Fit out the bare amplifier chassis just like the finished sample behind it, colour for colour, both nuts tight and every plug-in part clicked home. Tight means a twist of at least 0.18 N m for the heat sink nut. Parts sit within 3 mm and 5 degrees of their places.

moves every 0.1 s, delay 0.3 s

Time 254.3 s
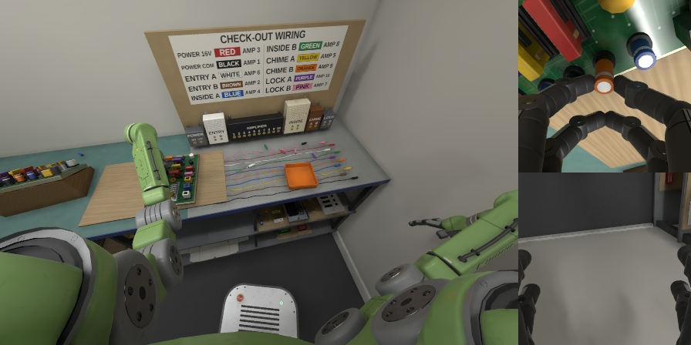C552 R636649290500600500489500599126t518426647i518574647m482574647r482426647e572611254 L377660374474596510463500407012t518513647i518485647m482496643r482506644e423622300

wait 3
Lt500476487i500535480m500523485r500476485
L499499498t500472484i500540474m500529480r500471480
L499500498500500499500t500471484i500541474m500530480r500470480
L499502499r500470480
L499505499
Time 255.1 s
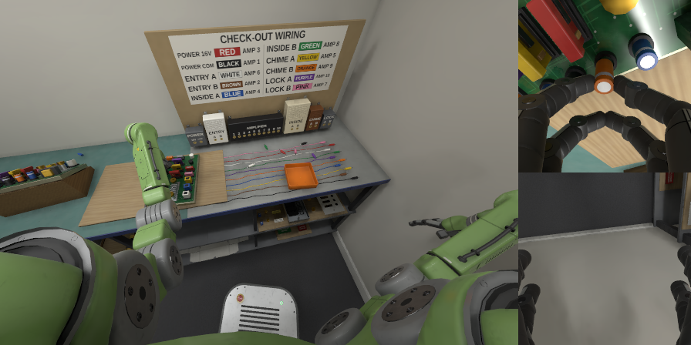C552 R636649290500600500489500599126t518426647i518574647m482574647r482426647e572611254 L377660374474596510463500407011t518512646i518485647m482496643r482506643e423622300

L500507499
L500508499
L500507499
L501508499
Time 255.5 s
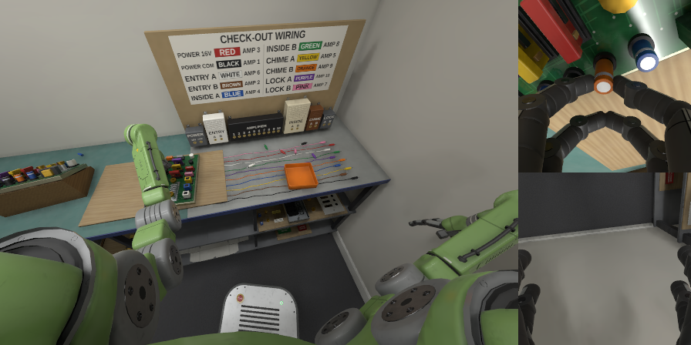C552 R636649290500600500489500599126t518426647i518574647m482574647r482426647e572611254 L377662374475596510463501407011t518512646i518485647m482496643r482506643e423622300

L501512499
L500514499
L500515499
L500515499
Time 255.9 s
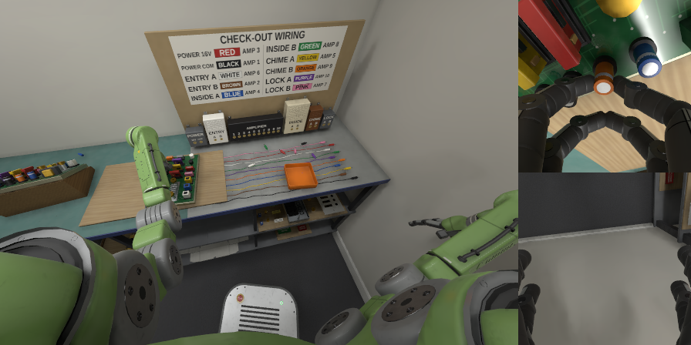C552 R636649290500600500489500599126t518426647i518574647m482574647r482426647e572611255 L377663375475596511463501407010t518512646i518486646m482496643r482506643e422623301

hold
hold
L499504500t500485493i500523490m500516491r500483491
L500506500t501500500i500501500m500501500r500499500
Lt500501500i500499500m500499500r500501500
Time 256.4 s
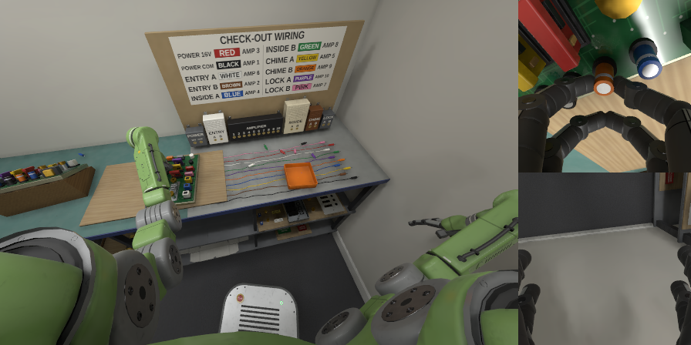C552 R636649290500600500489500599126t518426647i518574647m482574647r482426647e572611255 L377664376475596511463501407010t518512646i518486646m482496643r482506643e422623301

L501505498t500501500i500498500m500499500r500501500
L500501498i500498500m500499499r500501499
L500497499t500501500i500498500m500498500r500502500
L500488499t500508499i500491500m500488501r500510501
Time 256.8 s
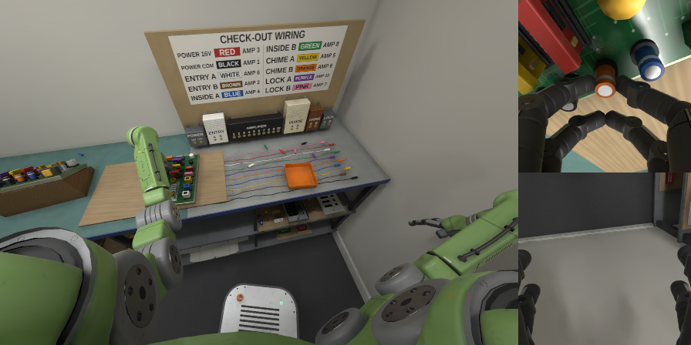C552 R636649290500600500489500599126t518426647i518574647m482574647r482426647e572611254 L377665375476596510463500407015t518515647i518484646m482494644r482508644e423623300

L501478497500502500500t500512499i500491500m500484502r500514502
L507476490499511499500t500508500i500494500m500485502r500513502
L515481481498521496500m500491502
L525491469496534494500m500495501
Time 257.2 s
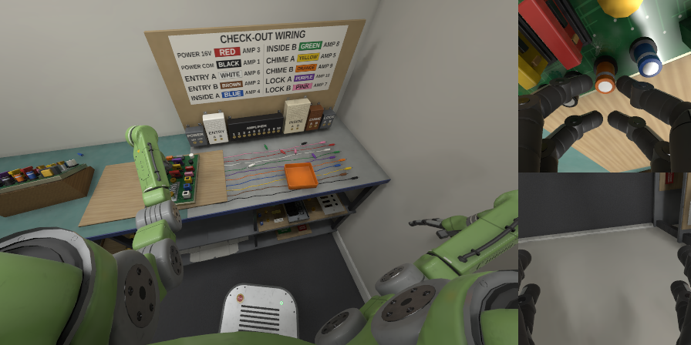C552 R636649290500600500489500599126t518426647i518574647m482574647r482426647e572611254 L378660374475596511462501408029t518522646i518477646m482485644r482516645e423622300

L532501461494543494500t500499500r500502500
L535507459492546494500
L532509463491542495500
L521510476494528497500
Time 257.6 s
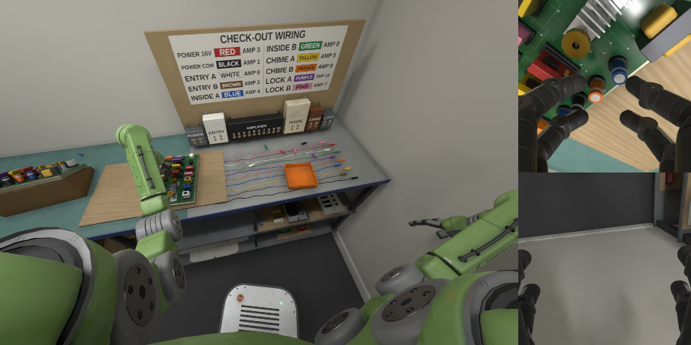C552 R636649290500600500489500599126t518426647i518574647m482574647r482426647e572611254 L388655362488598515424500435034t518526647i518475646m482476646r482524646e426626290

L511511488496514498500
L504511496
L500511499
L499506499
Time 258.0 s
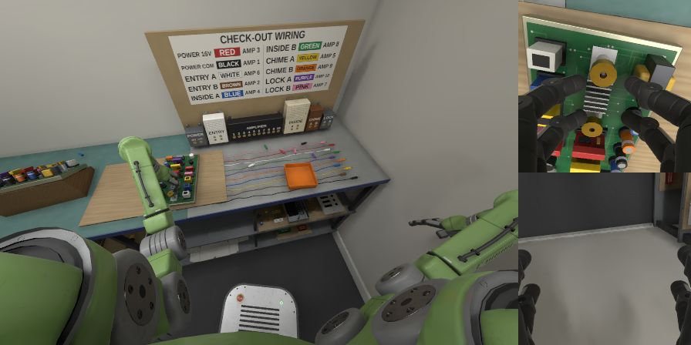C552 R636649290500600500489500599126t518426647i518574647m482574647r482426647e572611254 L398659352497600510404500474034t518525646i518475646m482475646r482524646e429629282

hold
hold
hold
hold
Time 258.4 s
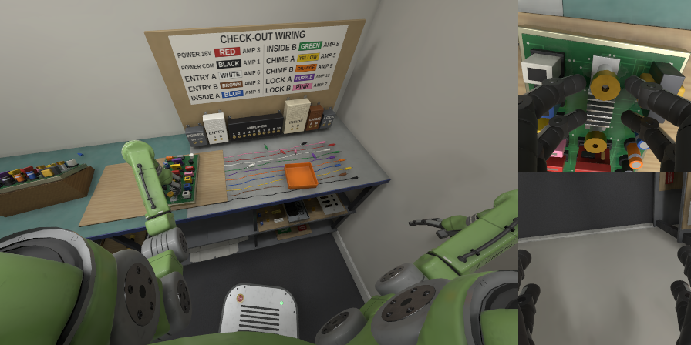C552 R636649290500600500489500599126t518426647i518574647m482574647r482426647e572611254 L398662351498600508403500474034t518525646i518475646m482475646r482524646e430631282

hold
L499501499
hold
hold
L500499499
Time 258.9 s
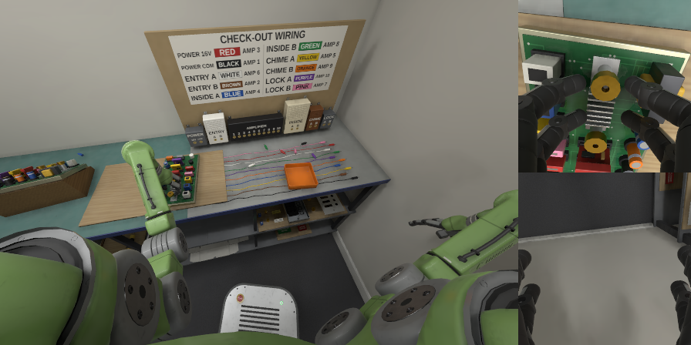C552 R636649290500600500489500599126t518426647i518574647m482574647r482426647e572611254 L398663351498600508403500474034t518525646i518475646m482475646r482524646e430631282

hold
L500498499t500495500i500505500m500505500r500495500
L500495500t500489500i500511500m500510500r500490500
L500495500t500488500i500512500m500511500r500489500
Lt500497500i500502500m500502500r500498500
Re500501500 Lt500495497i500508496m500506497r500494497e501496498
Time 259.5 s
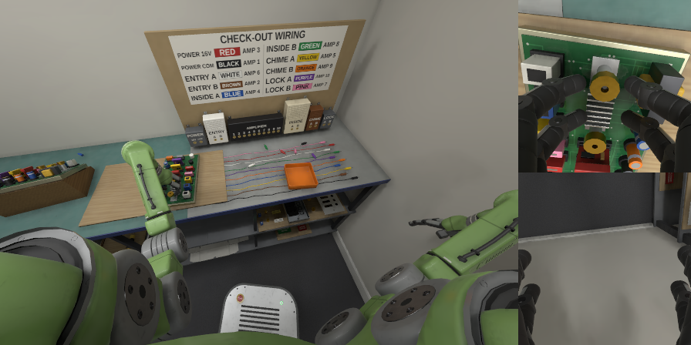C552 R636649290500600500489500599126t518426647i518574647m482574647r482426647e572611254 L398662351498600508403500474029t518522646i518477647m482477646r482522646e430630282

Lt500486493i500521490m500517492r500483492
Lt500479489i500531483m500527485r500473485
Li500529485m500521489r500479489
L500498499500503500500t500477490i500531485m500518491r500482491
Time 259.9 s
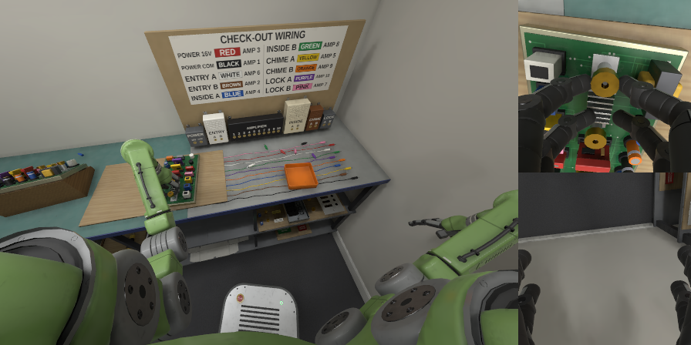C552 R636650290500600500489500599126t518426647i518574647m482574647r482426647e572612254 L398662351498600508403500474020t518518647i518482646m482486645r482514645e430630282

L501498499500506500500
L501498499500508500500
L502498499500509500500i500532484r500482490
L502498499500509500500
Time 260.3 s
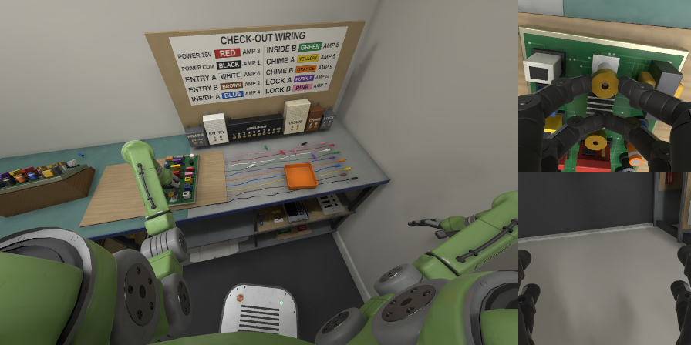C552 R636650290500600500489500599126t518426647i518574647m482574647r482426647e572612254 L399663351498600508403500477017t518517646i518483646m482495641r482505641e430630282

L501499499500509500500
L501499499500510500500
L502498498500510500500
L502499498500509500500
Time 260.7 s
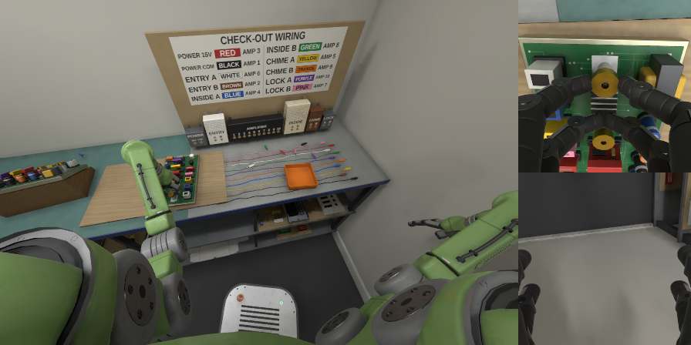C552 R636650290500600500489500599126t518426647i518574647m482574647r482426647e573612254 L399662351499600509401500490017t519517646i518483646m482495642r482505642e430630282

L501499499500510500500
L501499499500510500500
L501499499500510500500
L501499499500510500500
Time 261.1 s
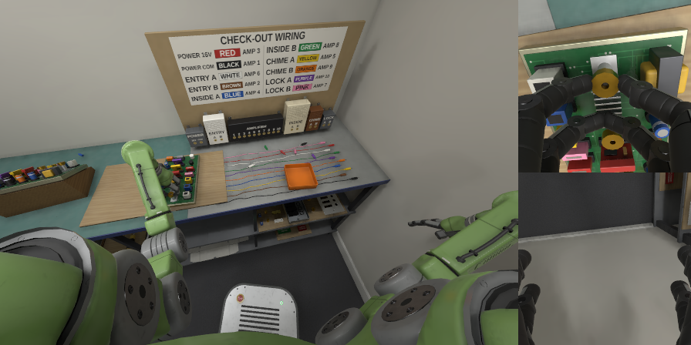C552 R636650290500600500489500599126t518426647i518574647m482574647r482426647e572612254 L400662351500600509400500504018t520517646i518483646m482495642r482505642e430630282

L501499499500510500500
L501499499500508500500
hold
Lt498477489i501532483m500518490
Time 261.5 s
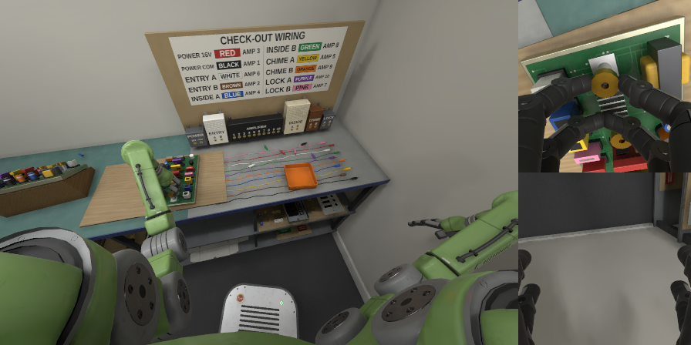C552 R636650290500600500489500599126t518426647i518574647m482574647r482426647e572612254 L400662351501600509402500518018t520517646i518483646m482495642r482505642e430630282

Li502532483
Li502532483
L500499498500503500500i502532483
L501499498500507500500i502532483
L501499498500510500500i502532483
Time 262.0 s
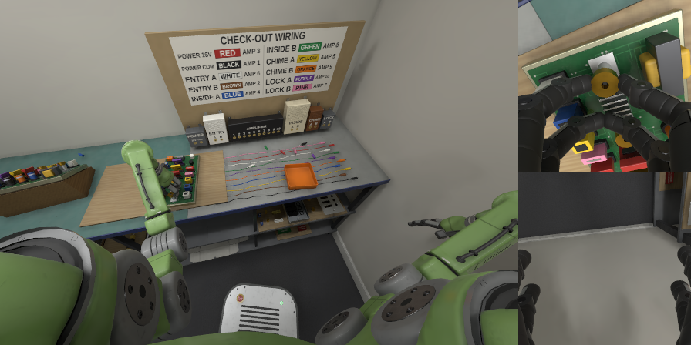C552 R636650290500600500489500599126t518426647i518574647m482574647r482426647e572612254 L401662351502600509402500522018t520517646i518483646m482495642r482505642e430630282

L501499498500510500500i502532483
L501499499500510500500i502532483e500497501
L502498500501510500500i503532483
L502498501501510500500i503532484
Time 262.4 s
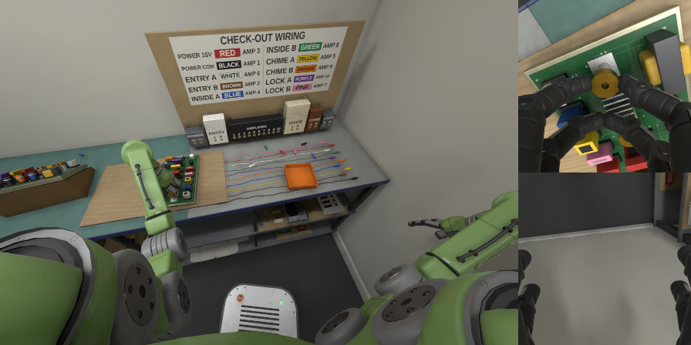C552 R636650290500600500489500599126t518426647i518574647m482574647r482426647e572612254 L401662351503600508405500531018t520517646i518482646m482495642r482505642e430631282

L503499502500510500500i503531484
L503498502500509500500i503531484
L503498501501509499500i503531484
L503498501501510499500i503531484
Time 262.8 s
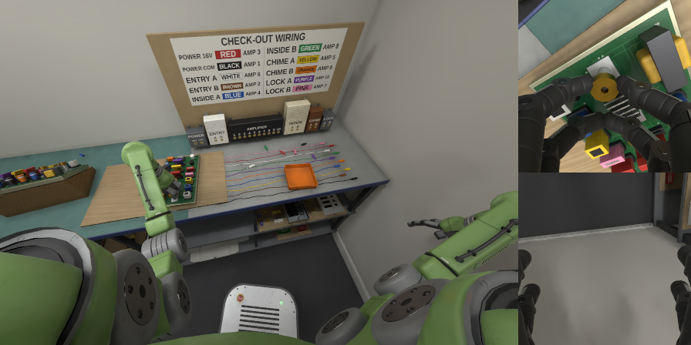C552 R636650290500600500489500599126t518426647i518574647m482574647r482426647e573612254 L401663351503600508410500544016t519516646i518483646m482495642r482505642e430631282

L503498502501510500500i503531484
L504498502500510500500i503531484
L504498502500510500500t498479490i503532484
L504498502501510499500i503531484
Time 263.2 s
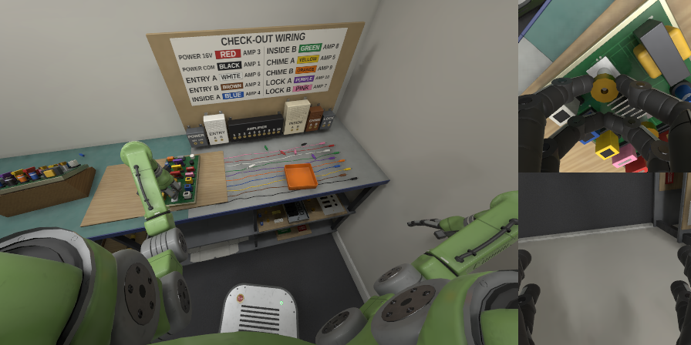C552 R636650290500600500489500599126t518426647i518574647m482574647r482426647e573612255 L402663350505600507417500556016t520515646i518483646m482495642r482505642e430631282

L504498502501510499500i504532484
L504499502501508500500i504532484
Li504532483
Li504532483
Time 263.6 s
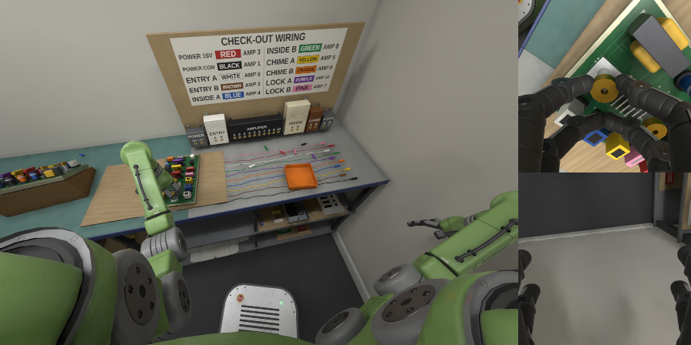C552 R636650290500600500489500599126t518426647i518574647m482574647r482426647e573613255 L402663350506600506426500567016t520515646i518483646m482495642r482505642e430630283

Li504532483
Lt498483491i504528485
Lt499487493i504526486
L504497504i504526486
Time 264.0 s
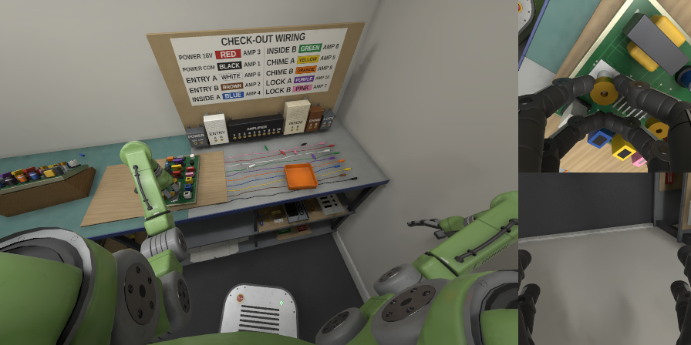C552 R636650290500600500489500599126t518426647i518574647m482574647r482426647e573613255 L402663350506600506429500570006t519510644i518488645m482495642r482505642e430631283

Li504525486
Li504525486
Lt499485493i504527486m500520489r500480489
L500500500500500500500i504527486
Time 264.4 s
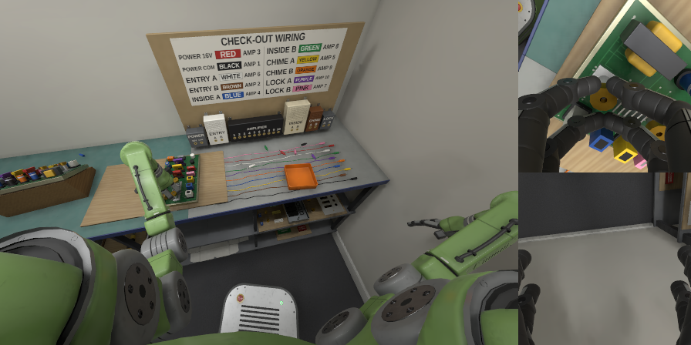C552 R636650290500600500489500599126t518426647i518574647m482574647r482426647e573612255 L402663350506600506429500570003t518508644i518489644m482495642r482505642e430631282

Li504527486
Lt500486493i500522488m500521489r500479489
L503499501
Lm500522488r500478488
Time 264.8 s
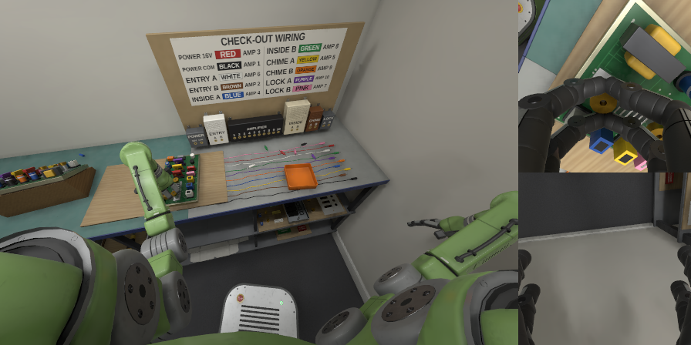C552 R636650290500600500489500599126t518426647i518574647m482574647r482426647e573612254 L402664349506600506429500570000t518506643i518495642m482495642r482505642e430631282

L503499501t500487493i500520489m500520489r500480489
L504498503t500497498i500508496m500508496r500492496
L504497504501499499500t500511502i500489502m500490502r500510502
Lt500518503i500480504m500481504r500520504
L504498503501498499500i500479504m500481504
L505499503500497500500i500480503m500487502
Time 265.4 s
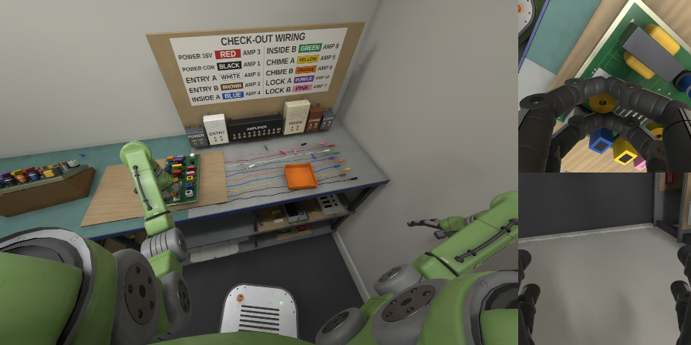C552 R636650290500600500489500599126t518426647i518574647m482574647r482426647e573612254 L402663350505600505429500570000t518507644i518495643m482494643r482506643e430631282

L503499502500493500500m500495500r500505500
L501499502500486500500i500499500m500499500r500501500
L499500502500476500500i500503500
L496499502501462500500i500504500
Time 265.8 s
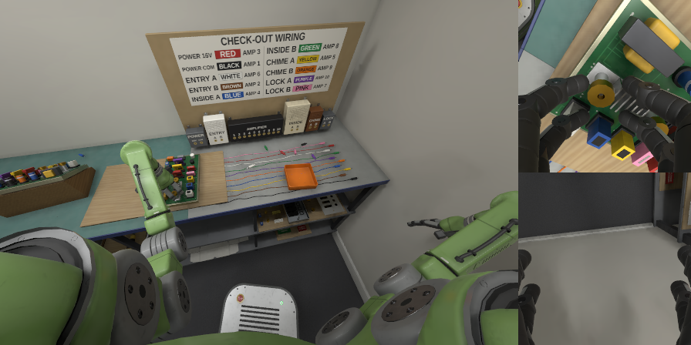C552 R636650290500600500489500599126t518426647i518574647m482574647r482426647e572612254 L403663351506600506426500568034t518524646i518474647m482476647r482524647e429630282

L493499501501452500500t500499500i500503500m500501500r500499500
L493500500500451500500
L495500500500460500500
L498499499500480500500
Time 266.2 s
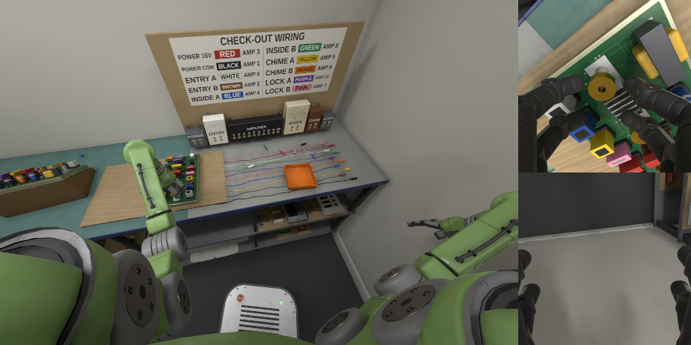C552 R636650290500600500489500599126t518426647i518574647m482574647r482426647e572612254 L402663352502600509404500528033t518524646i518475647m482476647r482524647e430629282

L499499499
hold
hold
hold
